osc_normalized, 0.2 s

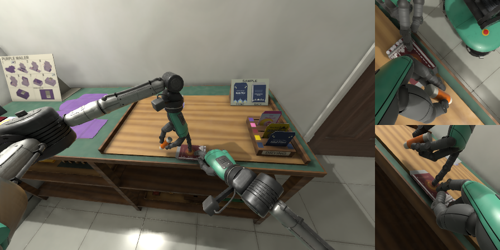R 437 70 767, 21 30 -93, 72 60 36, 0, tips 32 78 94, 29 109 121, 5 40 64, -10 37 58, -22 37 55. L 464 227 828, -22 59 -77, 9 80 59, 12, tips 16 -32 124, 21 -59 127, 4 -58 126, -21 -138 104, -20 -37 55. Base. Head 18 29. Camera 189 28 1205, 69 27 -67, 30 -95 -7

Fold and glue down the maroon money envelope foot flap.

[0.128, -0.007, -0.017, 0.128, 0.161, 0.080, 1.00, 0.000, 0.000, 0.000, 0.000, 0.000, 0.000, 0.000, 0.000, 0.000, 0.000, 0.000, 0.000, 0.000, 0.000, 0.000, 0.000, 0.000, 0.000, 0.000, 0.000, 0.000, 1.00, 0.000, 0.000, 0.000, 0.000, 0.000, 0.000, 0.000, 0.000, 0.000, 0.000, 0.000, 0.000, 0.000, 0.000, 0.000, 0.000, 0.000, 0.000, 0.000, 0.000]
